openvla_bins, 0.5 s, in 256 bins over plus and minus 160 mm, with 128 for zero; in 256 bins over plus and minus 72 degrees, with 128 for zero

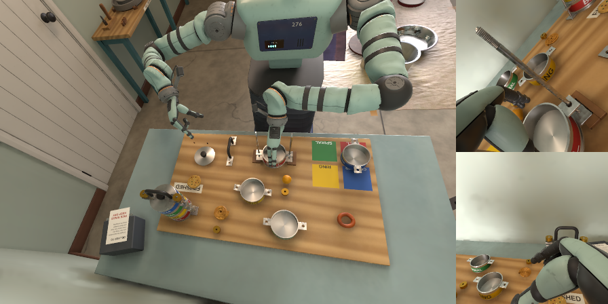R -105 -83 700, 81 49 31, -34 83 -44, 51, tips 13 -5 104, 13 79 107, 5 37 62. L 163 -5 792, 20 46 86, 16 -89 44, 81, tips 13 17 100, 18 -94 102, 3 -95 102. Base. Camera 775, -19 -47 -86

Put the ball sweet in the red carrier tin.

213 181 135 121 99 104 117 128 130 128 127 126 128 128 128 128 112 89 54 128 128 128 255 128 128 128 128 128 128 128 128 128 128 128 128
